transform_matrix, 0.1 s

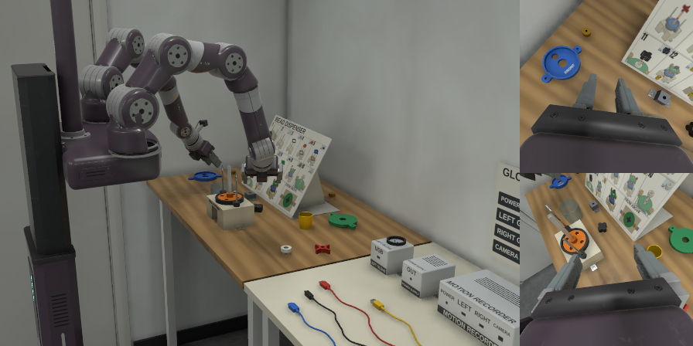R 502 22 185, 32 69 -65, 91 -42 0, 94. L 517 502 106, 63 27 -72, 40 -92 0, 36. Base. Camera -287 -1708 803, 39 87 -30, 91 -41 0
right matrix: 0.268 0.908 0.321 0.502 0.588 -0.418 0.692 0.022 0.763 0.003 -0.646 0.185; gripper: 0.094
left matrix: 0.661 0.400 0.634 0.517 0.291 -0.916 0.275 0.502 0.691 0.003 -0.723 0.106; gripper: 0.036
base: 0.000 0.000 0.000

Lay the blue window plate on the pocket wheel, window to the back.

right matrix: 0.268 0.909 0.320 0.502 0.587 -0.417 0.693 0.022 0.764 0.002 -0.645 0.185
left matrix: 0.628 0.497 0.599 0.524 0.355 -0.868 0.348 0.547 0.693 -0.006 -0.721 0.087
